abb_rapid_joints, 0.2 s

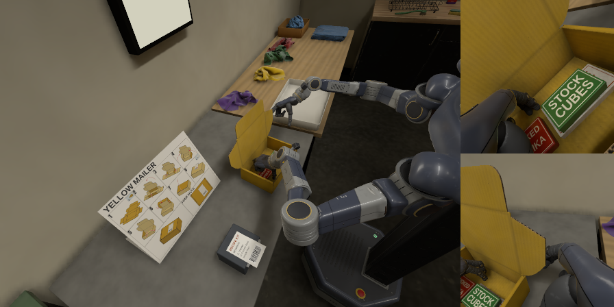R joints 46 72 -76 79 94 -52 26, 592 -98 141, -15 65 -75, 98 20 -2, 84, tips 15 -3 124, 24 96 125, 7 96 125, -10 40 66, -22 39 59. L joints 42 82 -106 96 48 -50 60, 544 122 16, 1 -3 -100, -98 21 -1, 85, tips 14 5 124, 24 -95 126, 6 -95 124, -10 -41 63, -22 -40 58. Torso joints 508. Base. Camera 258 709 834, 44 -53 -72, -82 -57 -8
T_ROB_R: MoveAbsJ [45.6,72.1,-76.0,78.9,93.9,-52.2,25.7], vmax, fine, tool0;
T_ROB_R: g_MoveTo 84.1;
T_ROB_R: Set_thumb [15.3,-2.8,124.5];
T_ROB_R: Set_index [23.7,96.5,125.4];
T_ROB_R: Set_middle [6.6,96.2,125.4];
T_ROB_R: Set_ring [-10.2,40.3,66.0];
T_ROB_R: Set_little [-21.8,39.4,59.2];
T_ROB_L: MoveAbsJ [41.6,82.2,-105.6,95.9,48.1,-50.2,60.1], vmax, fine, tool0;
T_ROB_L: g_MoveTo 84.9;
T_ROB_L: Set_thumb [14.0,4.9,123.7];
T_ROB_L: Set_index [24.0,-95.3,125.8];
T_ROB_L: Set_middle [6.2,-94.7,123.8];
T_ROB_L: Set_ring [-9.7,-40.7,63.3];
T_ROB_L: Set_little [-21.7,-39.5,57.8];
Set_torso [508.0];
Set_base [0.0,0.0,0.0];

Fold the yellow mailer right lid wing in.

T_ROB_R: MoveAbsJ [51.3,70.7,-81.3,91.4,82.2,-43.8,35.3], vmax, fine, tool0;
T_ROB_R: g_MoveTo 83.5;
T_ROB_R: Set_thumb [14.5,-1.9,124.4];
T_ROB_R: Set_index [23.7,95.8,125.4];
T_ROB_R: Set_middle [6.5,95.8,125.4];
T_ROB_R: Set_little [-21.7,39.6,59.2];
T_ROB_L: MoveAbsJ [41.6,81.0,-106.6,95.3,47.2,-49.7,60.4], vmax, fine, tool0;
T_ROB_L: g_MoveTo 81.0;
T_ROB_L: Set_thumb [15.2,0.4,125.0];
T_ROB_L: Set_index [24.1,-95.4,125.8];
T_ROB_L: Set_middle [6.4,-95.4,125.2];
T_ROB_L: Set_ring [-9.7,-40.7,64.3];
T_ROB_L: Set_little [-21.5,-39.5,57.9];
Set_torso [506.8];
Set_base [0.0,-0.1,0.0];
